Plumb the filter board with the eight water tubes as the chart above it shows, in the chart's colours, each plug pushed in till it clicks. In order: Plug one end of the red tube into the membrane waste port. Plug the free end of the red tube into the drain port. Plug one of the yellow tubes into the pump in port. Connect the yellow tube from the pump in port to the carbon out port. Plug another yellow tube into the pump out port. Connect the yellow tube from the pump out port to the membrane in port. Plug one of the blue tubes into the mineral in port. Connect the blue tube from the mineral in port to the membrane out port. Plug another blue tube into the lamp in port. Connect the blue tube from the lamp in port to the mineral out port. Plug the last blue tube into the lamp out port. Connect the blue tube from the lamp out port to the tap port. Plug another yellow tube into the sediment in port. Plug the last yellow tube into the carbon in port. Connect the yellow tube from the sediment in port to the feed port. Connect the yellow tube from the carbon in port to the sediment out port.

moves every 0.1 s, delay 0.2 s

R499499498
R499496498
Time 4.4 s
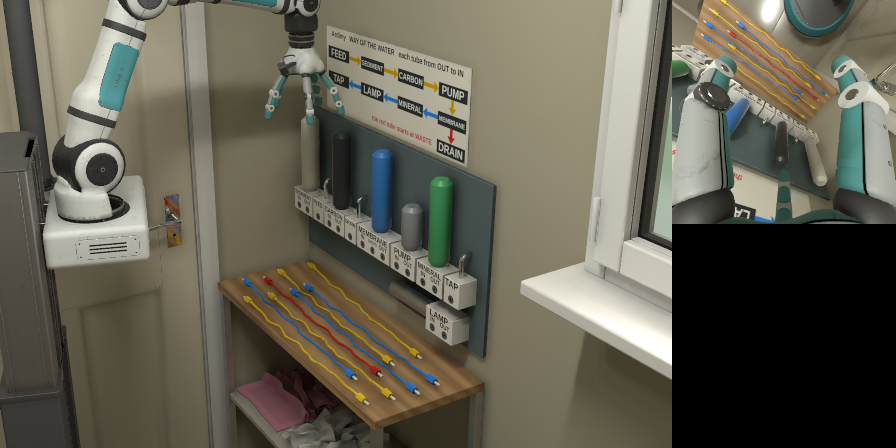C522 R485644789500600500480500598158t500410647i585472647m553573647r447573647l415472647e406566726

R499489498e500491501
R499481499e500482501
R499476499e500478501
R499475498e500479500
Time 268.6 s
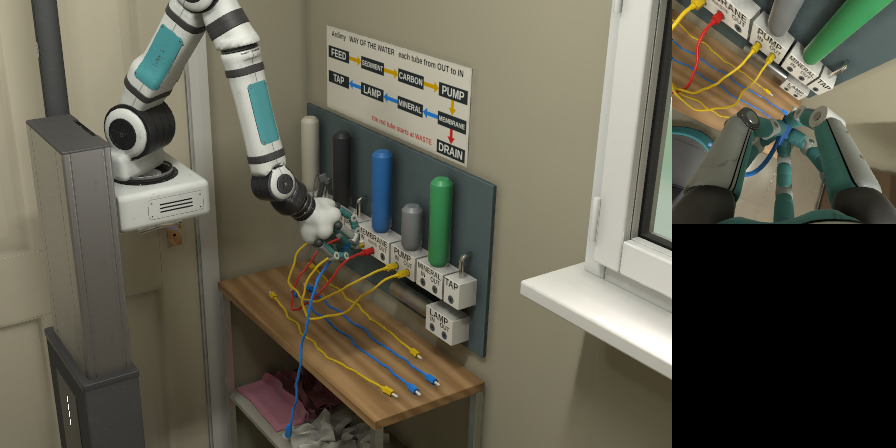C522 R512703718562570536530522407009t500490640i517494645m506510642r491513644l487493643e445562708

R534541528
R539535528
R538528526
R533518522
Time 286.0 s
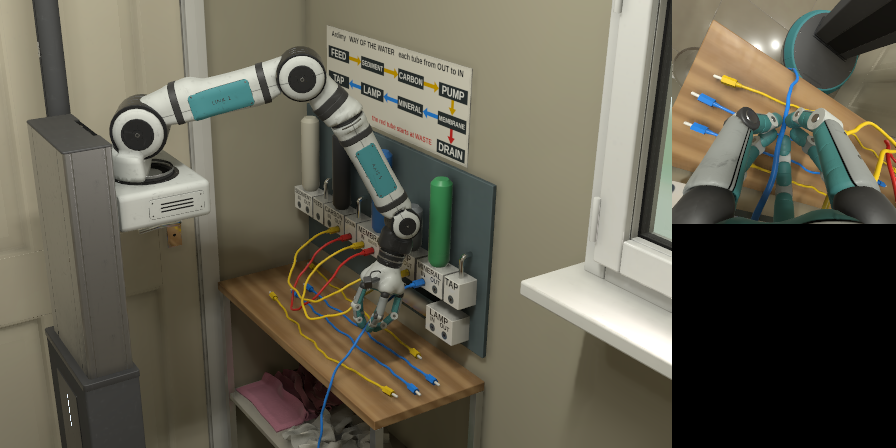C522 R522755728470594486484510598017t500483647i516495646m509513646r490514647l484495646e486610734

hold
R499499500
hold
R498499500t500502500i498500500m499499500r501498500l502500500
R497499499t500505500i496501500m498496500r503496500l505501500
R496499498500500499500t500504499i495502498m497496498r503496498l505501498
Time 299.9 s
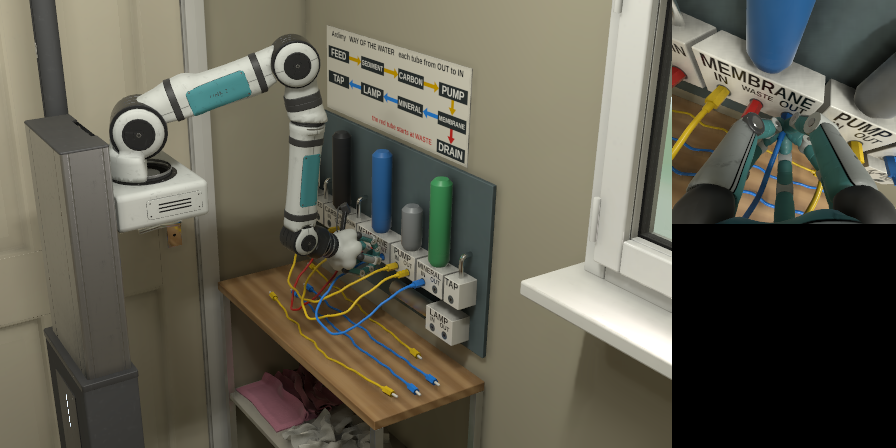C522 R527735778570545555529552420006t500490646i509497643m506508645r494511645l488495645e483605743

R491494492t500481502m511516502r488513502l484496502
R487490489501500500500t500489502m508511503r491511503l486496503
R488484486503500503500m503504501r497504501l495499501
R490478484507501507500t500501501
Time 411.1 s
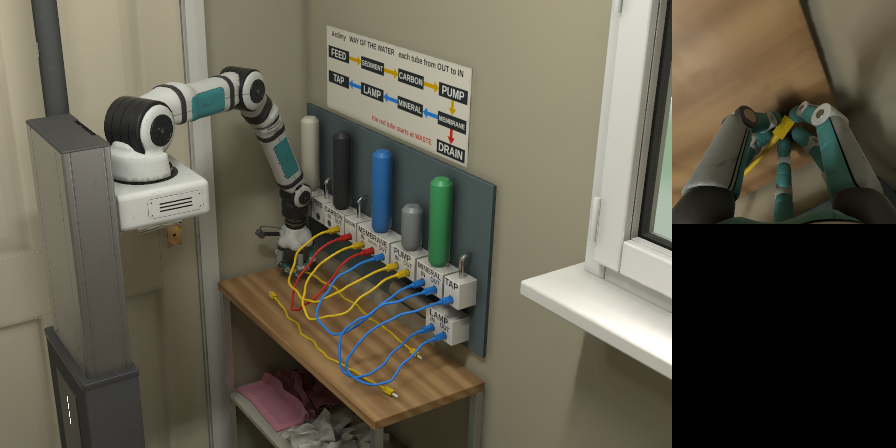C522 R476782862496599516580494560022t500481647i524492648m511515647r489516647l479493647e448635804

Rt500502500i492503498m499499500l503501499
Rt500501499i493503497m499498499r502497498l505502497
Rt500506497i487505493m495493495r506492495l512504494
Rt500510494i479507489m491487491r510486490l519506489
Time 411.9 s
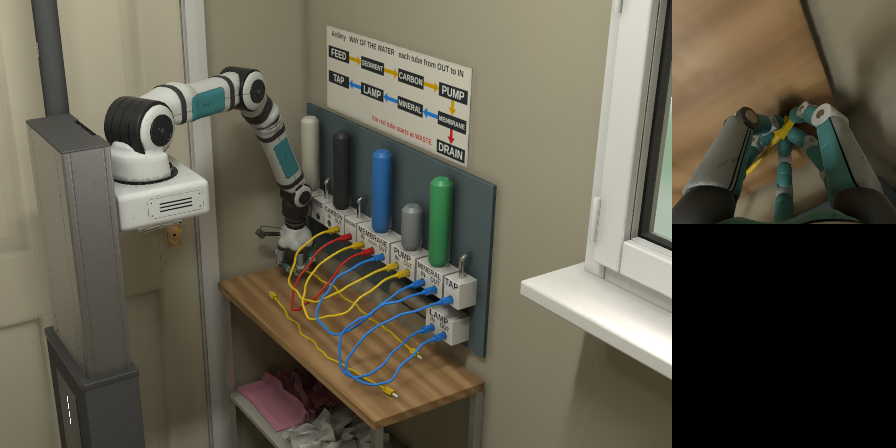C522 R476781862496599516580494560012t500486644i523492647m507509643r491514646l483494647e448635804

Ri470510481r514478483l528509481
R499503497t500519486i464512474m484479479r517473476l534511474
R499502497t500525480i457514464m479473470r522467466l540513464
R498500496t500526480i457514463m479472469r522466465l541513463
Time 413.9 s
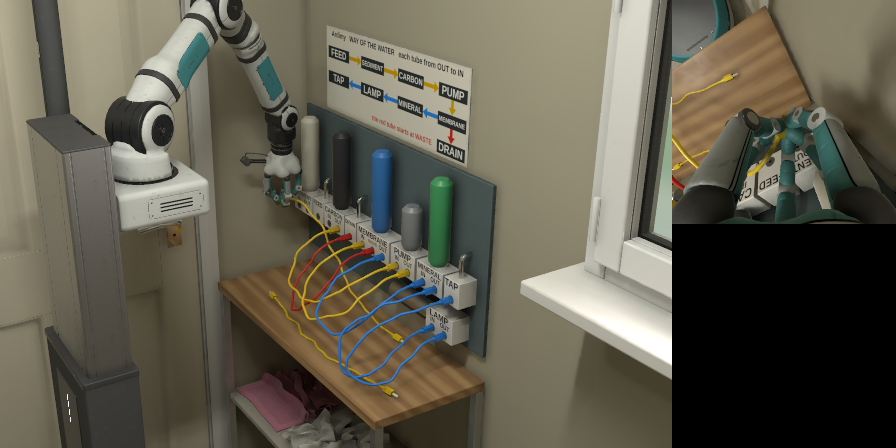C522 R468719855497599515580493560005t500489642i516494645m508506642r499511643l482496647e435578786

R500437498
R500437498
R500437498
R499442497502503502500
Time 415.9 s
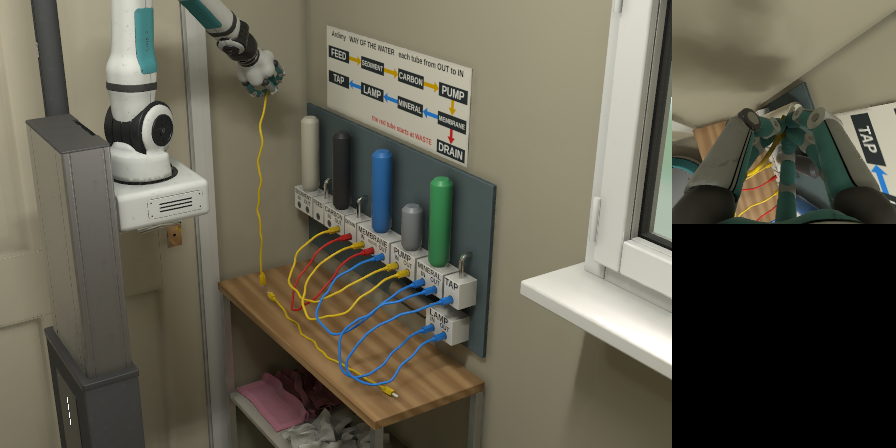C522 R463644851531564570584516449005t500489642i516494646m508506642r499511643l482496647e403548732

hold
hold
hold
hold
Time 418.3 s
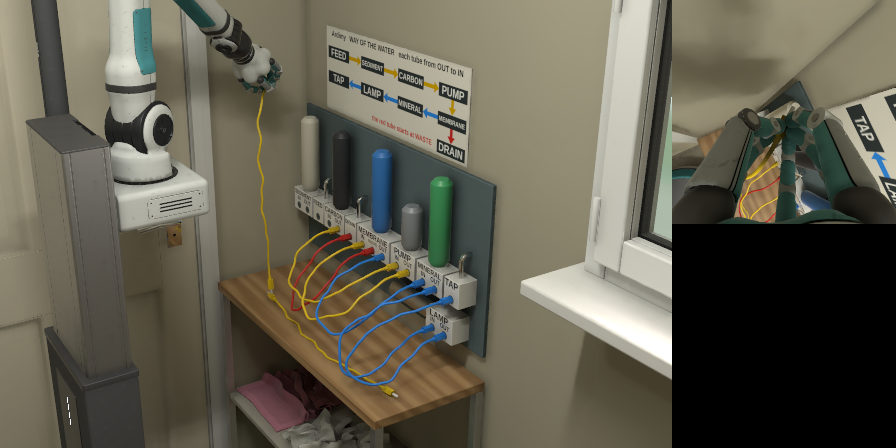C522 R462642851534563570579521443005t500489642i516494646m508506642r499511643l482496647e402548731

hold
hold
hold
hold
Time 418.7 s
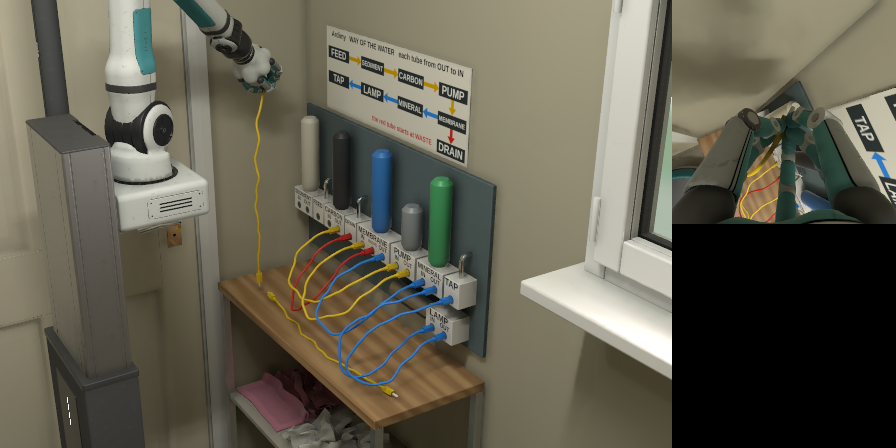C522 R462642851534563570579521443005t500489642i516494646m508506642r499511643l482496647e402548731

hold
hold
hold
hold
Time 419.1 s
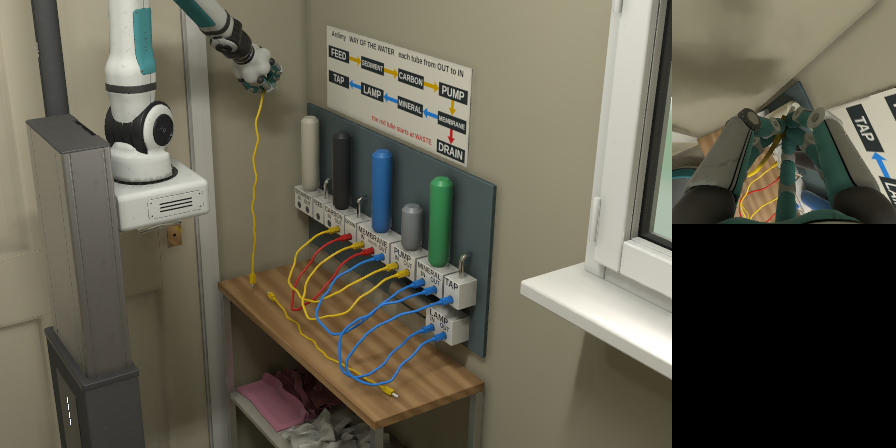C522 R462642851534563570579521443005t500489642i516494646m508506642r499511643l482496647e402548731

hold
hold
hold
hold
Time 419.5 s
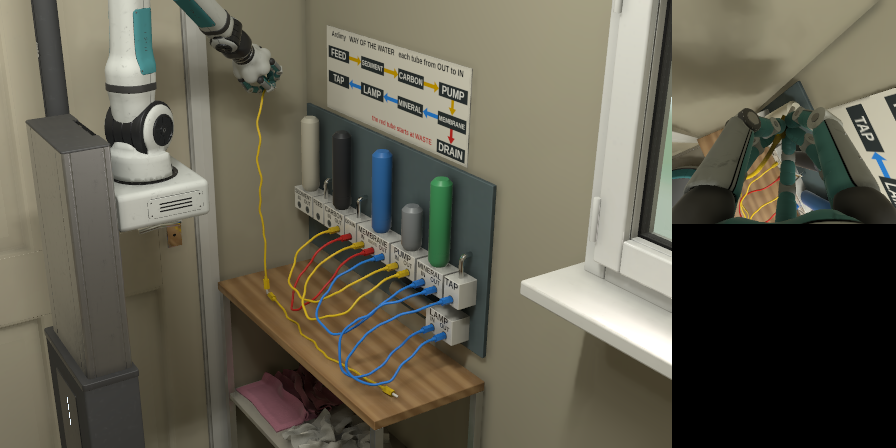C522 R462642851534563570579521443005t500489642i516494646m508506642r499511643l482496647e402548731

hold
hold
hold
hold
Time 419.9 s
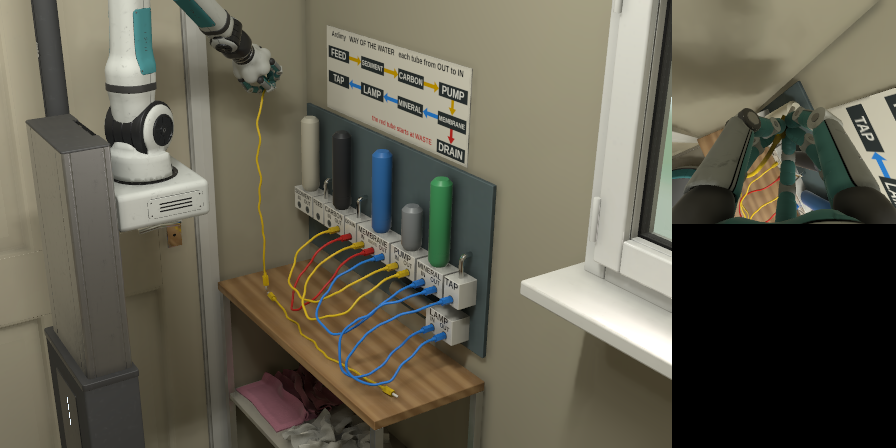C522 R462642851534563570579521443005t500489642i516494646m508506642r499511643l482496647e402548731

hold
hold
hold
hold
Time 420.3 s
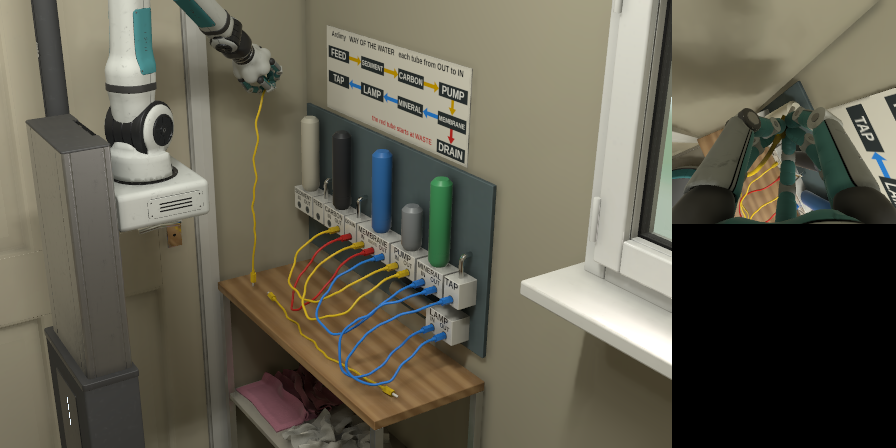C522 R462642851534563570579521443005t500489642i516494646m508506642r499511643l482496647e402548731

hold
hold
hold
hold
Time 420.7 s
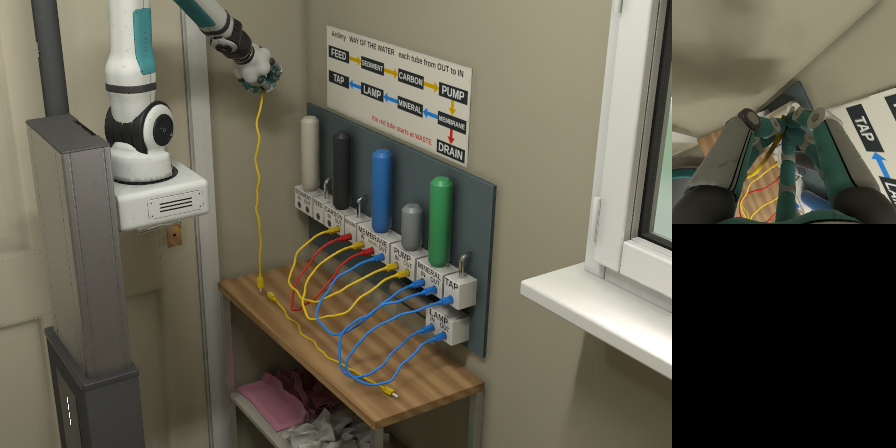C522 R462642851534563570579521443005t500489642i516494646m508506642r499511643l482496647e402548731

hold
hold
hold
hold
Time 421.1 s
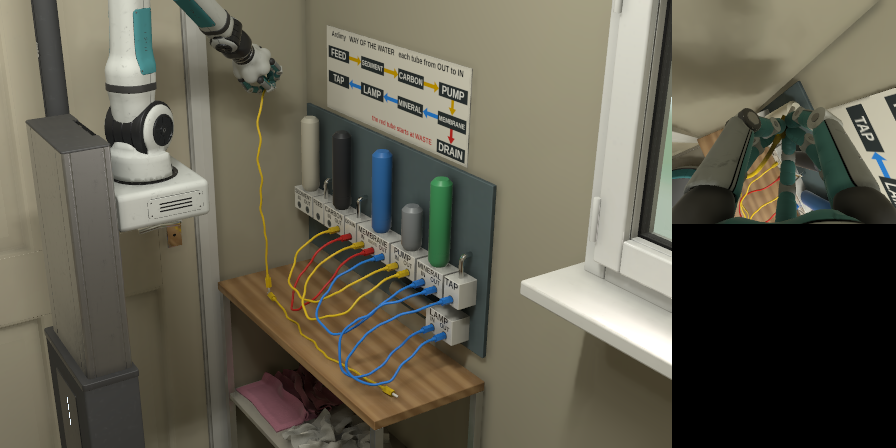C522 R462642851534563570579521443005t500489642i516494646m508506642r499511643l482496647e402548731

hold
hold
hold
hold
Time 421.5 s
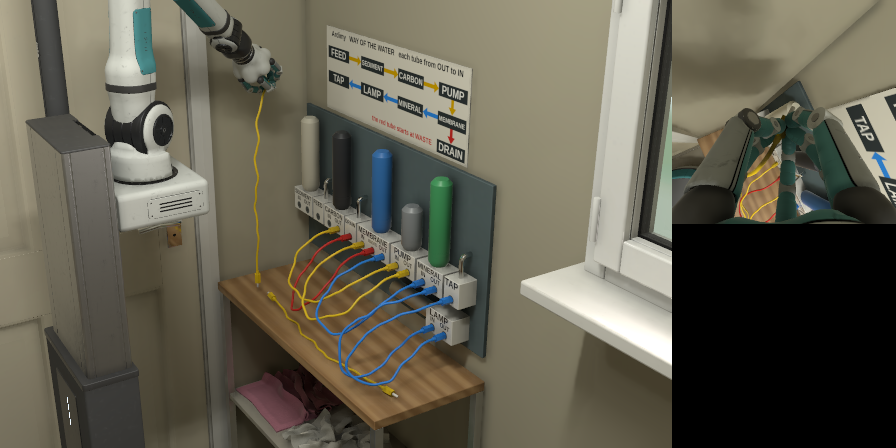C522 R462642851534563570579521443005t500489642i516494646m508506642r499511643l482496647e402548731

hold
hold
hold
hold
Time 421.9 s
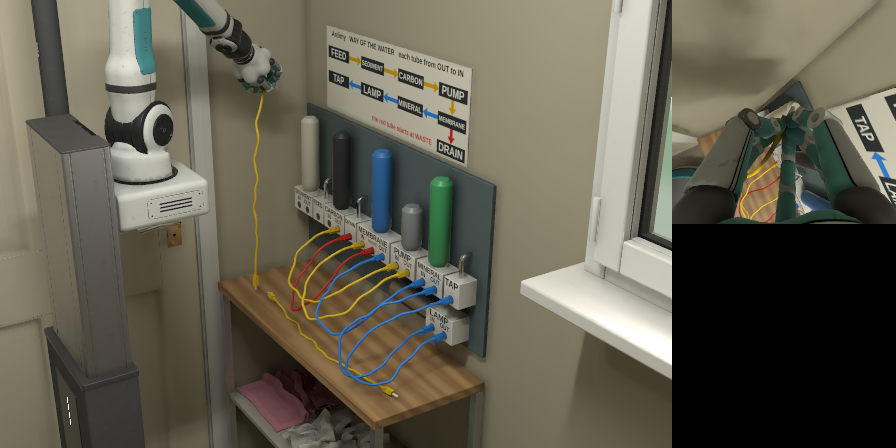C522 R462642851534563570579521443005t500489642i516494646m508506642r499511643l482496647e402548731

hold
hold
hold
hold
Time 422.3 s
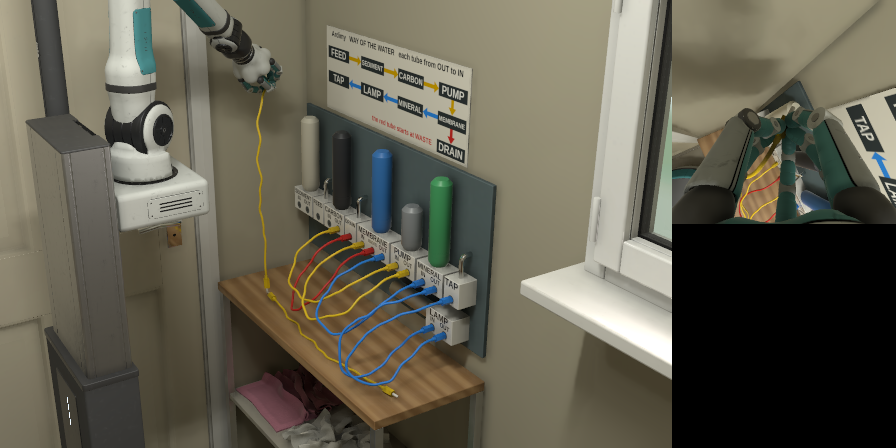C522 R462642851534563570579521443005t500489642i516494646m508506642r499511643l482496647e402548731

hold
hold
hold
hold
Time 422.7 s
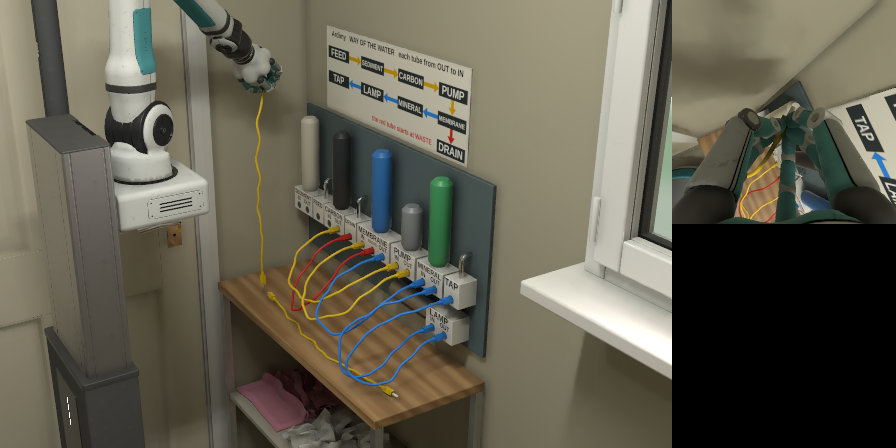C522 R462642851534563570579521443005t500489642i516494646m508506642r499511643l482496647e402548731

hold
hold
hold
hold
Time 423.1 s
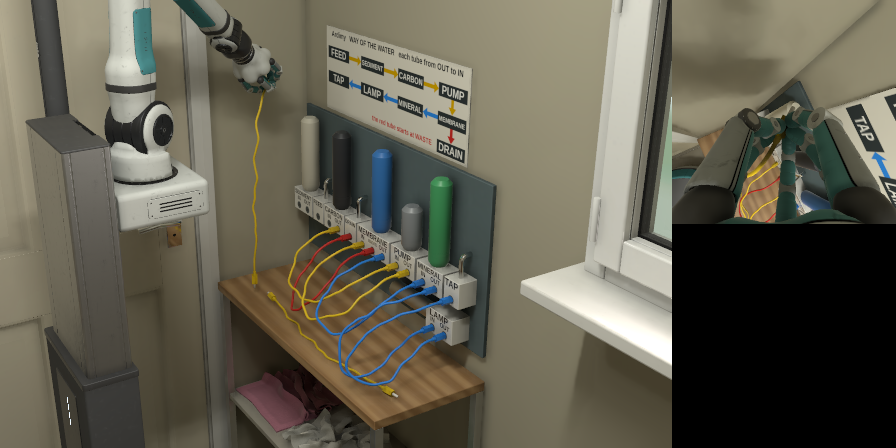C522 R462642851534563570579521443005t500489642i516494646m508506642r499511643l482496647e402548731

hold
hold
hold
hold
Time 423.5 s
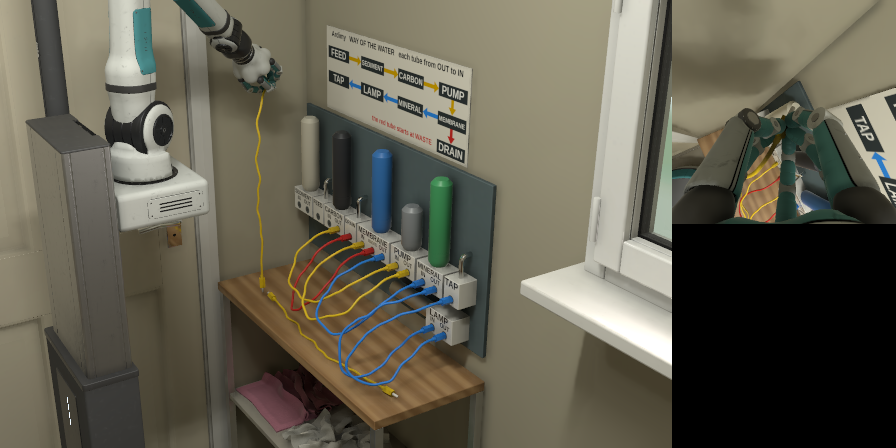C522 R462642851534563570579521443005t500489642i516494646m508506642r499511643l482496647e402548731

hold
hold
hold
hold
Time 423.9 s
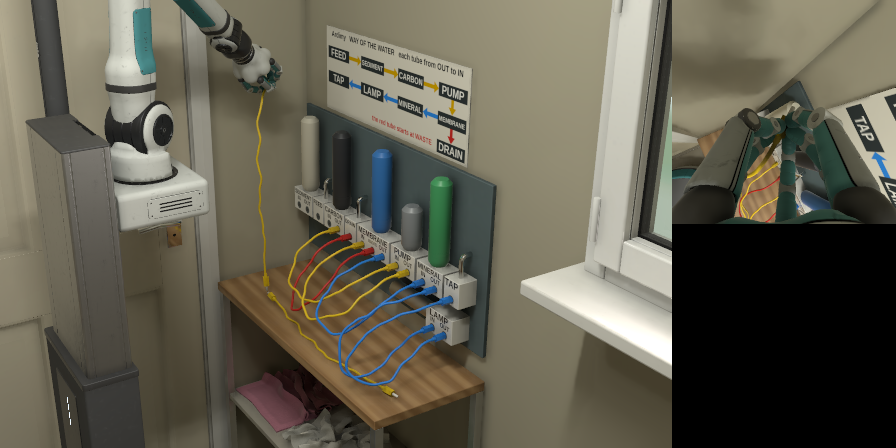C522 R462642851534563570579521443005t500489642i516494646m508506642r499511643l482496647e402548731

hold
hold
hold
hold
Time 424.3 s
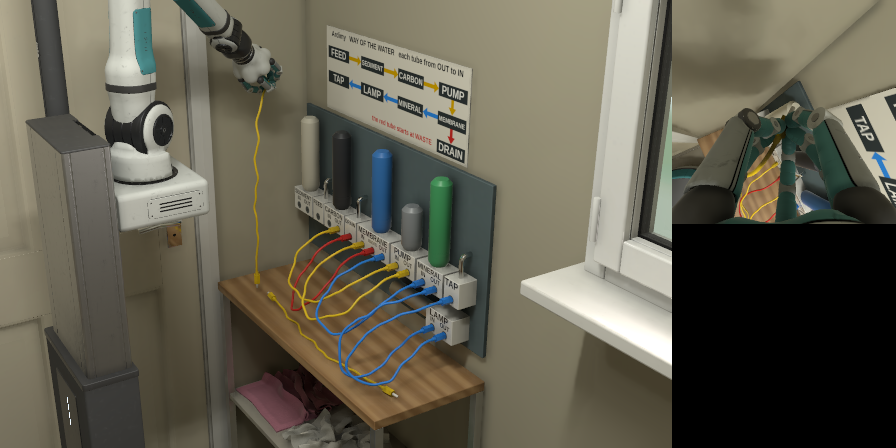C522 R462642851534563570579521443005t500489642i516494646m508506642r499511643l482496647e402548731

hold
hold
hold
hold
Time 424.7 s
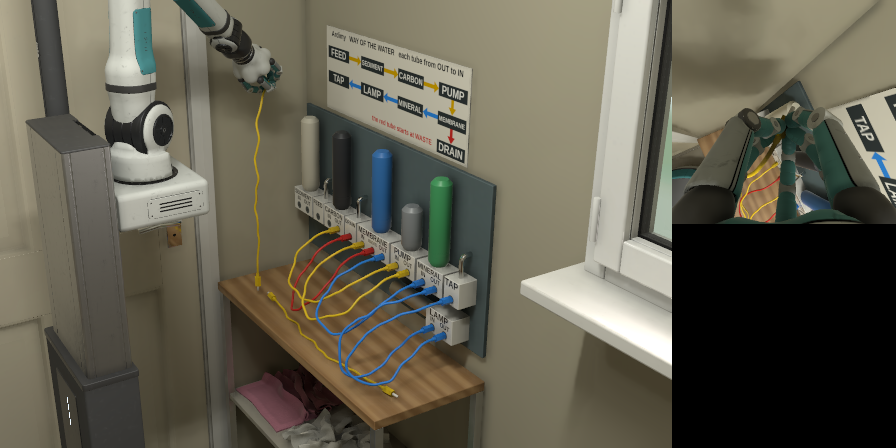C522 R462642851534563570579521443005t500489642i516494646m508506642r499511643l482496647e402548731

hold
hold
hold
hold
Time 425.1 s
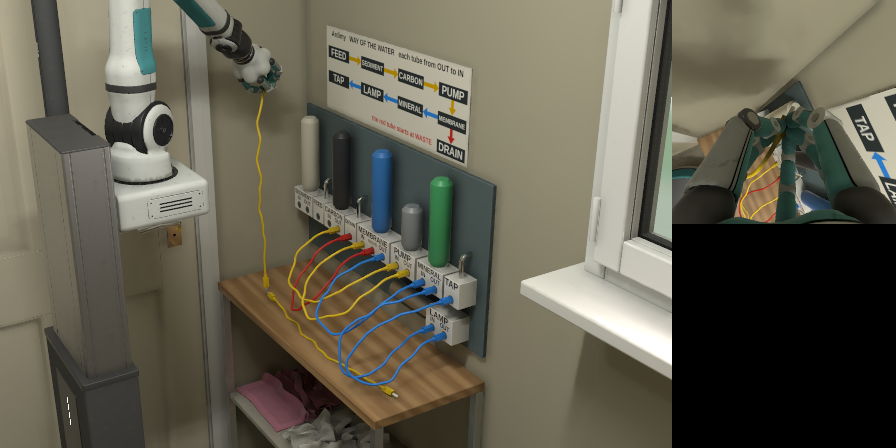C522 R462642851534563570579521443005t500489642i516494646m508506642r500511642l482496647e402548731

hold
hold
hold
hold
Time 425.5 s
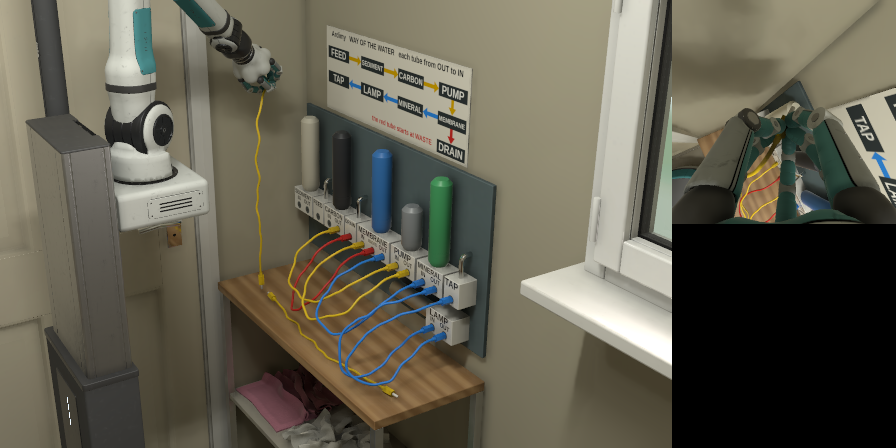C522 R462642851534563570579521443005t500489642i516494646m508506642r500511643l482496647e402548731

hold
hold
hold
hold
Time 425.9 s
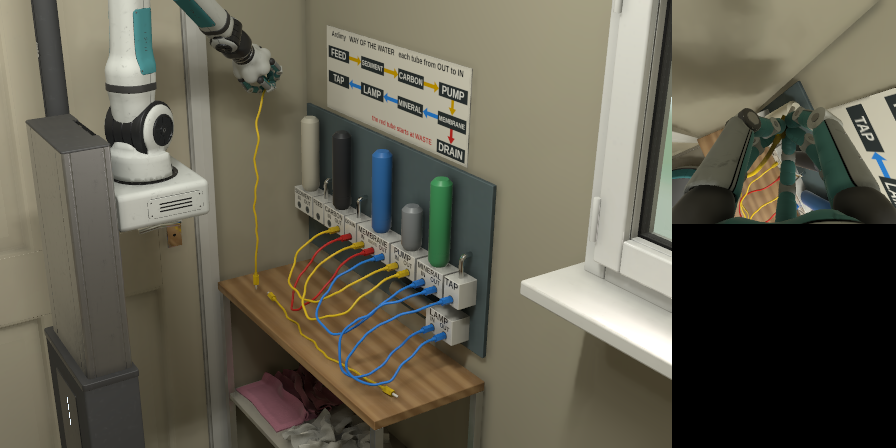C522 R462642851534563570579521443005t500489642i516494646m508506642r500511642l482496647e402548731

hold
hold
hold
hold
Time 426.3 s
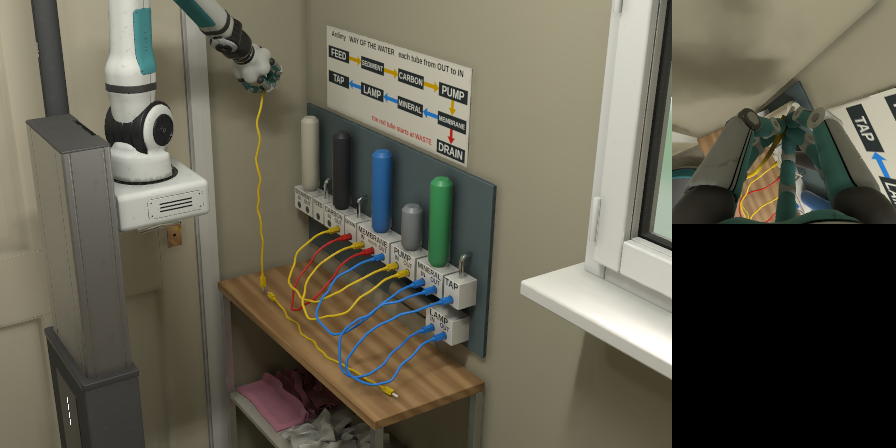C522 R462642851534563570579521443005t500489642i516494646m508506642r500511642l482496647e402548731

hold
hold
hold
hold
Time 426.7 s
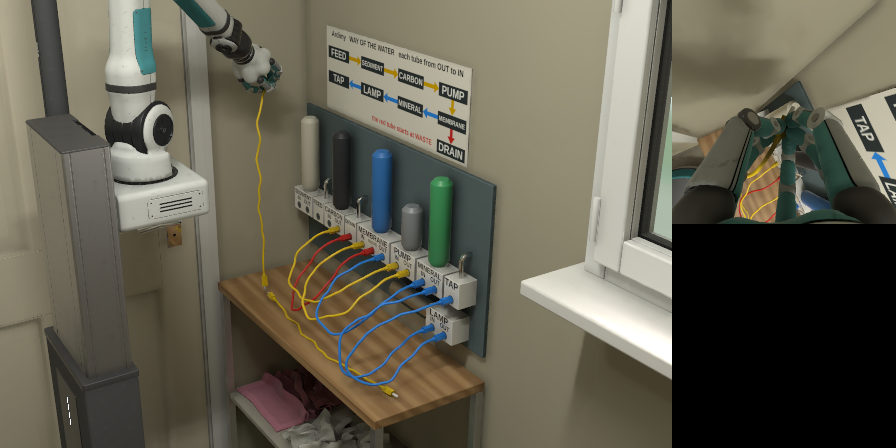C522 R462642851534563570579521443005t500489642i516494646m508506642r500511642l482496647e402548731

hold
hold
hold
hold
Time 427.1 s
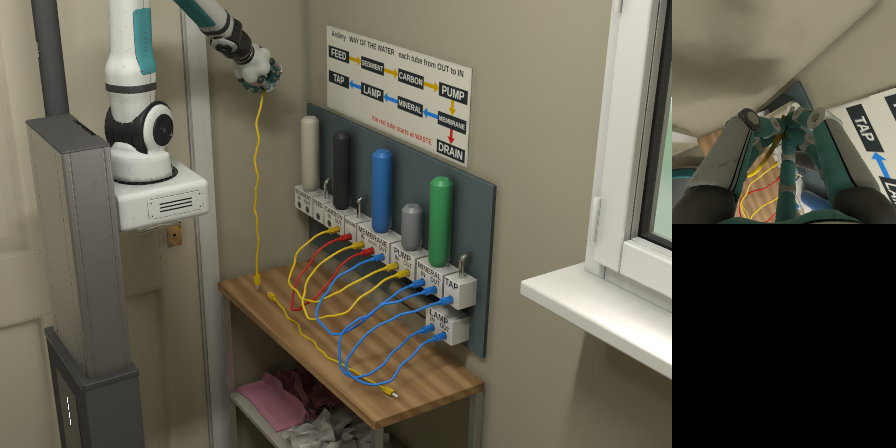C522 R462642851534563570579521443005t500489642i516494646m508506642r500511642l482496647e402548731

hold
hold
hold
hold
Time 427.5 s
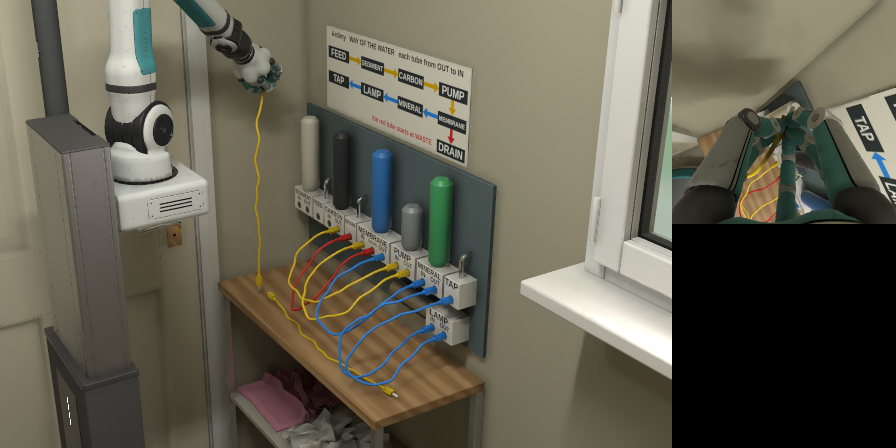C522 R462642851534563570579521443005t500489642i516494646m508506642r500511642l482496647e402548731

hold
hold
hold
hold
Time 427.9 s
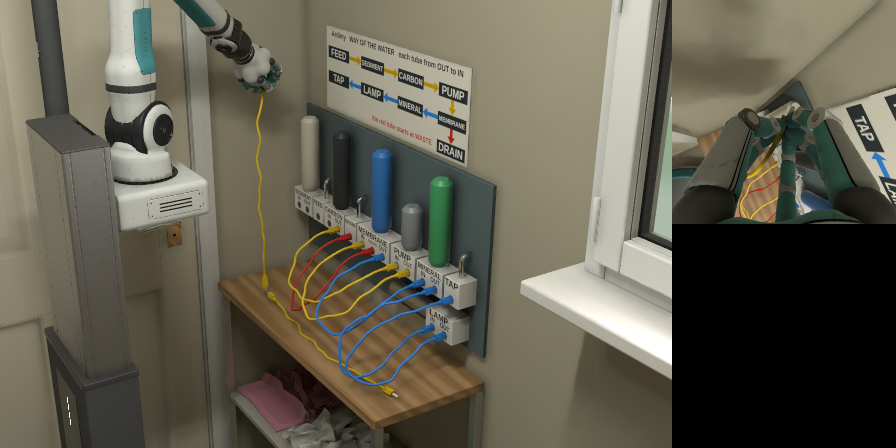C522 R462642851534563570579521443005t500489642i516494646m508506642r500511642l482496647e402548731

hold
hold
hold
hold
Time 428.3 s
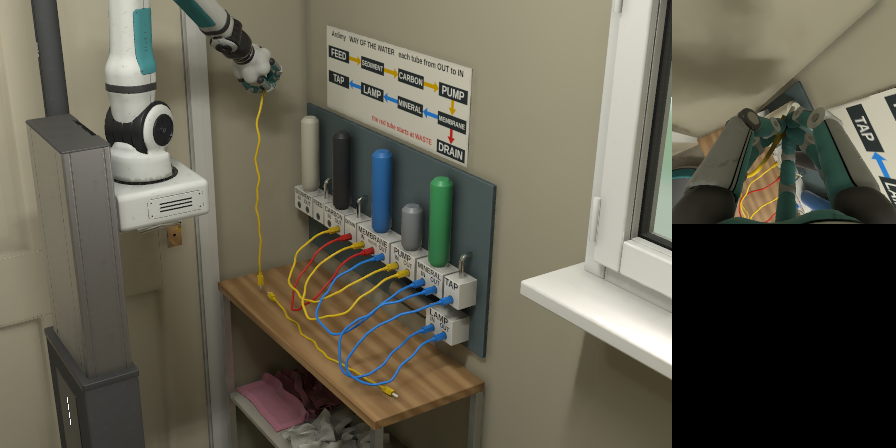C522 R462642851534563570579521443005t500489642i516494646m508506642r500511642l482496647e402548731

hold
hold
hold
hold
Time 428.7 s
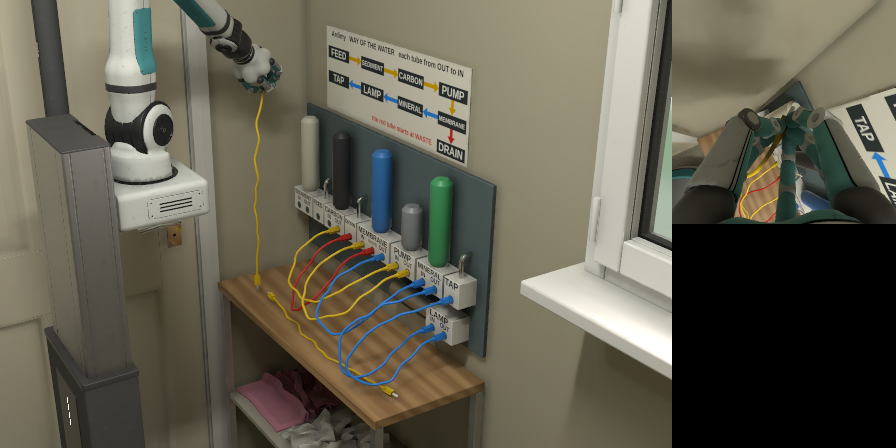C522 R462642851534563570579521443005t500489642i516494646m508506642r500511642l482496647e402548731

hold
hold
hold
hold
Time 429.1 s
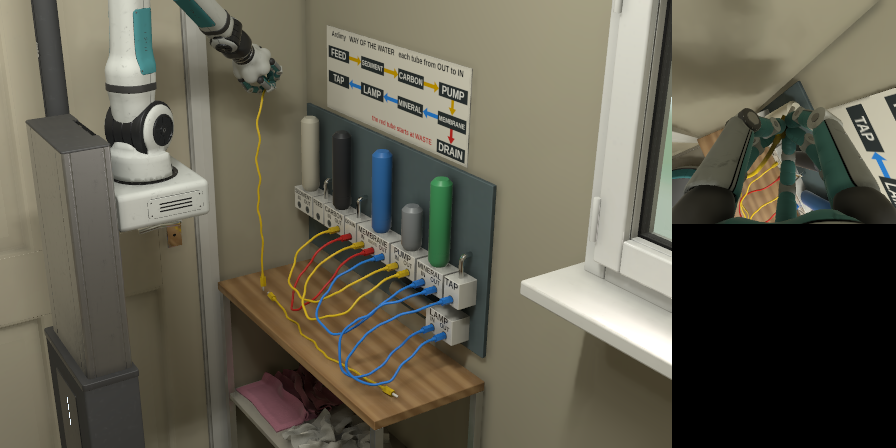C522 R462642851534563570579521443005t500489642i516494646m508505642r500511642l482496647e402548731

hold
hold
hold
R497499497500501500500
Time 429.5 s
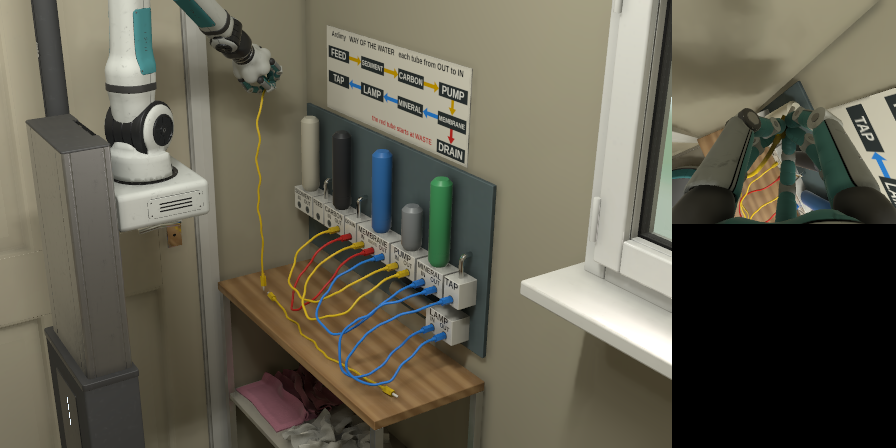C522 R462642851534563570579521443005t500489642i516494646m508505642r500511642l482496647e402548731

R494498494501502500500
R490497491502504500500
R486496490502505501500
R481497488503506502500
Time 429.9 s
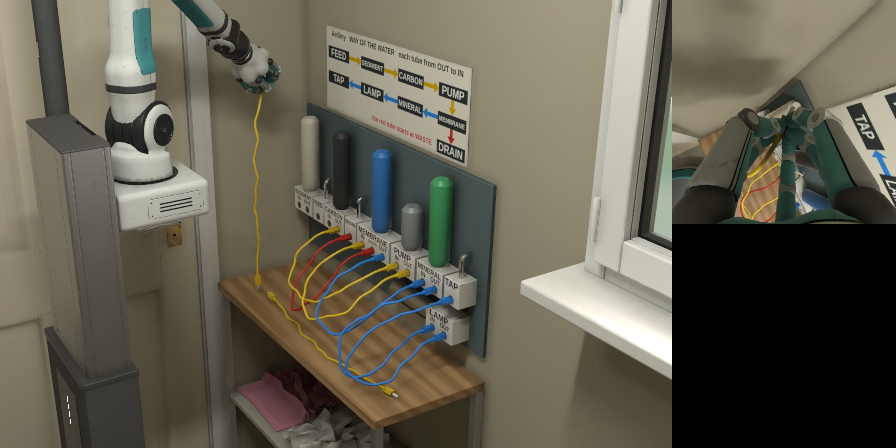C522 R461642850535562570579521442005t500489642i516494646m508505642r500511642l482496647e401547729

R479497486503506502500
R478498485502506502500
R478500485501506502500
R478502485500506503500
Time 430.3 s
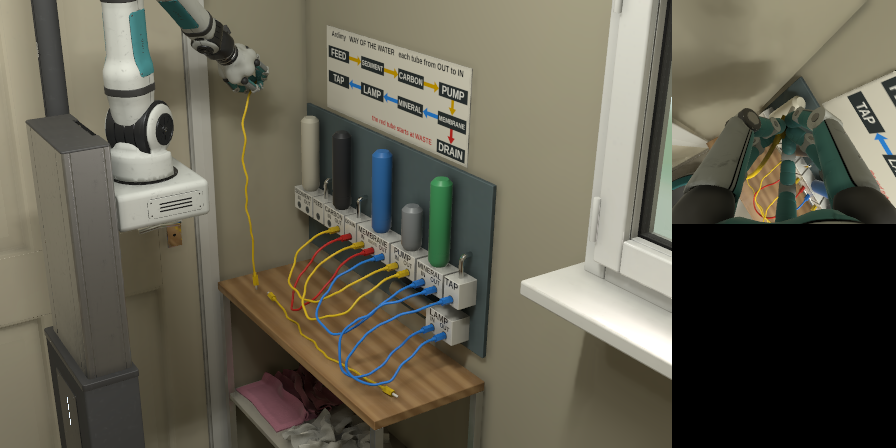C522 R453641846540560569573525436005t500489642i516494646m508505642r500511642l482496647e399548722

R479505485499505504500
R481510486497505505500
R483515488495505506500
R486522491493505506500
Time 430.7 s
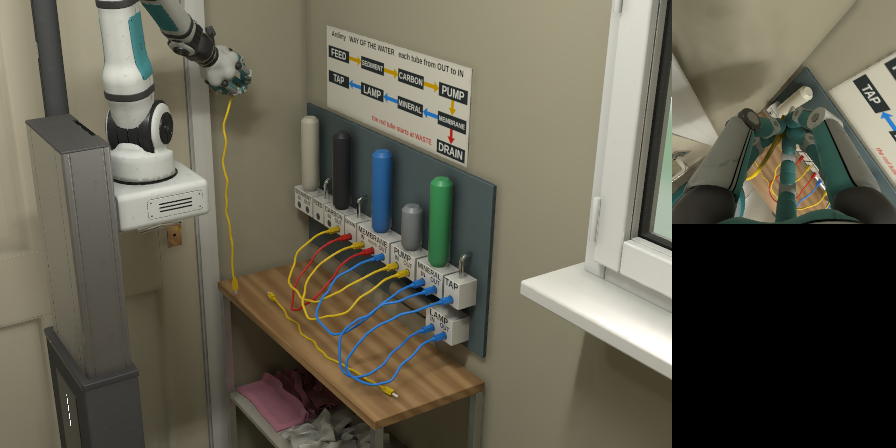C522 R444642840543561566566528431005t500489642i516494646m508505642r500511642l482496647e398549714

R490529494492506505500
R494536497492508504500
R497543499493509502500
R500551501495510501500
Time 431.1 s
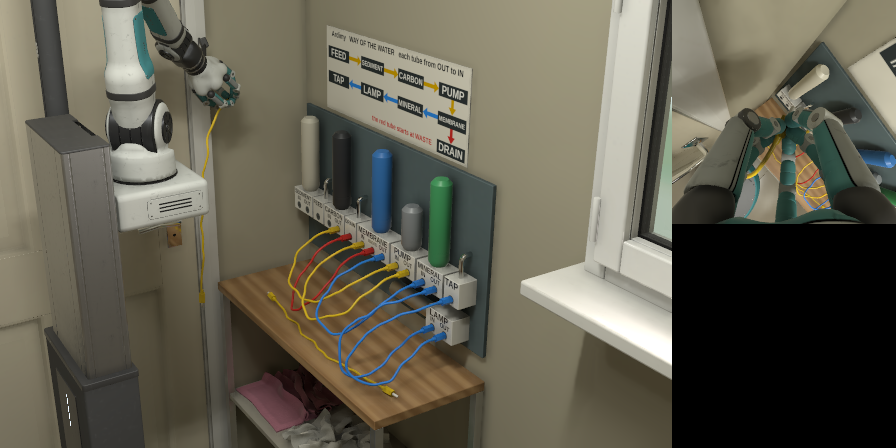C522 R437651836543570556558526423005t500489642i516494646m508505642r500511642l482496647e400548718

R502557503496511500500
R505560506499510500500
R507559508502509500500
R510558511504508501500
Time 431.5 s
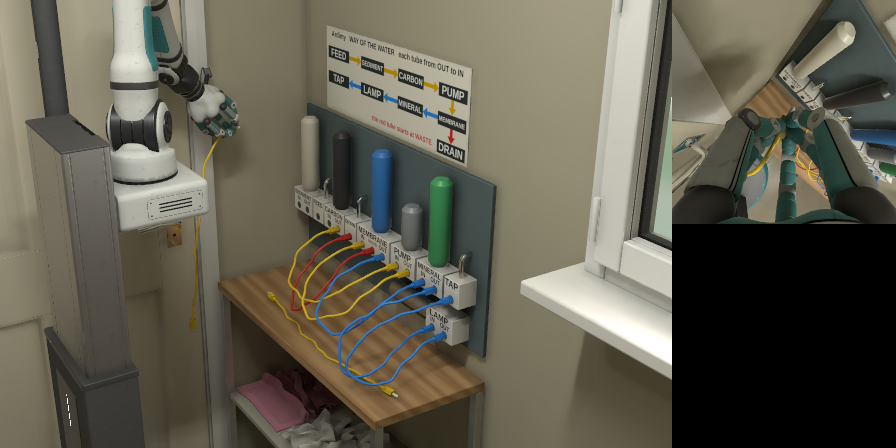C522 R437673836549575543545520413005t500489642i516494646m508505642r500511642l482496647e402549742

R513556514506506503500
R516554518508504504500
R519552520509503505500
R522550523509502506500
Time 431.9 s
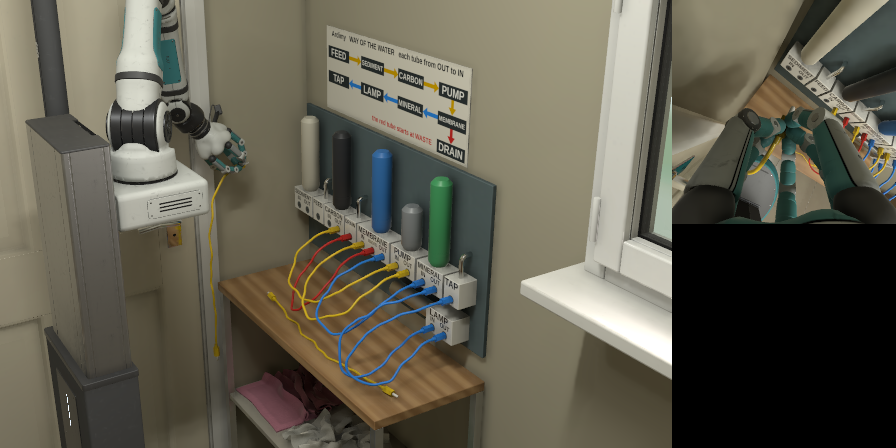C522 R442701843553574541533526409005t500489642i516494646m508505642r500511642l482496647e406563779

R526547525509502506500
R530543528509502505500
R533537529508502503500
R532525525506502501500
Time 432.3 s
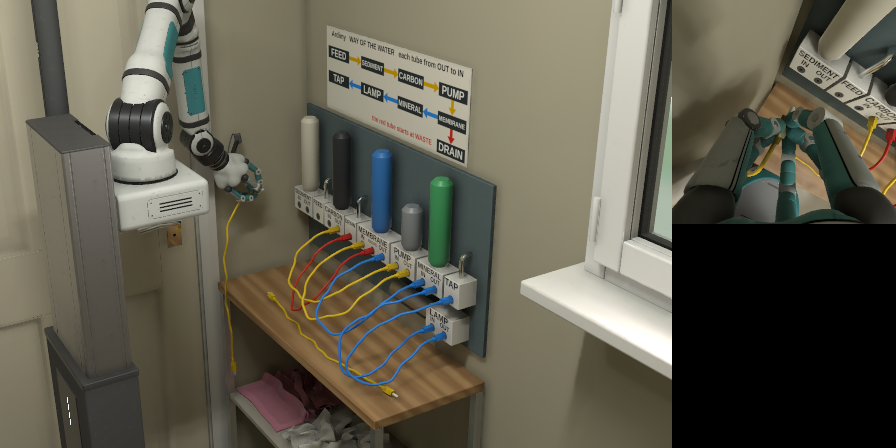C522 R450721852550573547528538412005t500489642i516494646m508505642r500511642l482496647e414577794

R527514520504502499500
R519505513503501498500
R513501508
R508499504t500520485i465513468m479478474r513471473l540510466
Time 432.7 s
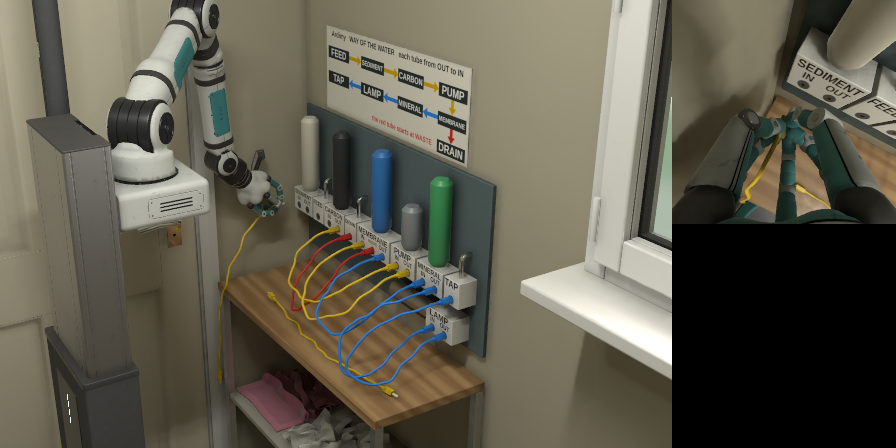C522 R463733863550570552524546415005t500489642i516494646m508505642r500511642l482496647e424592802

R504499502t500516490i470511477m483483482r509476481l534509475
R502499500501500499500t500515490i472510478m484484483r508478482l533508476
hold
R500499499m483483483r509477482
